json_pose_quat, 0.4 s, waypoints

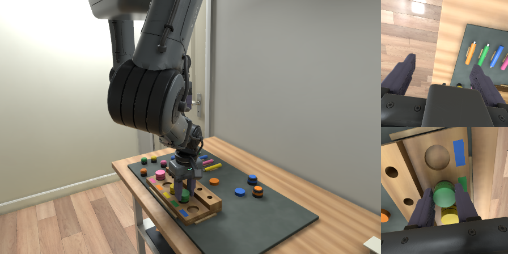R 90 -58 63, 0 11 -99, -100 0 0, 35. L 358 403 220, 0 0 -100, 0 -100 0, 94. Base. Camera -260 -663 527, 50 80 -32, 85 -53 -1
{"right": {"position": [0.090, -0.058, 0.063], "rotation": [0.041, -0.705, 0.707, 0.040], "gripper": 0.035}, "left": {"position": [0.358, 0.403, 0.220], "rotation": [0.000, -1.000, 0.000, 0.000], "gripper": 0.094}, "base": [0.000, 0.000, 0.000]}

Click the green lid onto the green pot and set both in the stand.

{"right": {"position": [0.091, -0.055, 0.057], "rotation": [-0.008, -0.706, 0.708, -0.009], "gripper": 0.000}}
